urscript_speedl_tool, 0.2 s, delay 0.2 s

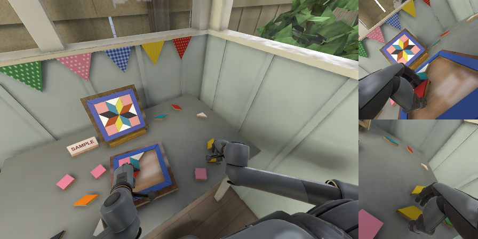R 182 590 355, 0 100 0, 5 0 100, 48, tips 17 14 123, 26 79 125, 6 79 125, -13 40 67. L -202 578 249, -11 96 27, 32 29 -90, 33, tips 17 -22 124, 26 -71 125, 6 -71 125, -13 -41 61. Base. Camera 625, 0 69 72, 100 0 0

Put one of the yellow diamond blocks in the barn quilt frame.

speedl(in_tool([0.000, -0.001, 0.008, 0.00, 0.00, 0.00]), a=5) # right
rq_move(174) # right
set_thumb([0.000, 0.009, -0.005]) # right
set_index([-0.001, -0.003, -0.005]) # right
set_middle([0.000, -0.002, -0.005]) # right
set_ring([0.001, 0.000, -0.013]) # right
speedl(in_tool([-0.002, -0.012, -0.015, 0.00, 0.00, 0.00]), a=5) # left
rq_move(152) # left
set_thumb([0.002, 0.011, 0.001]) # left
set_index([0.000, -0.006, 0.000]) # left
set_middle([0.000, -0.012, 0.000]) # left
set_ring([0.000, 0.000, 0.000]) # left
set_base([0.000, 0.000, 0.00])
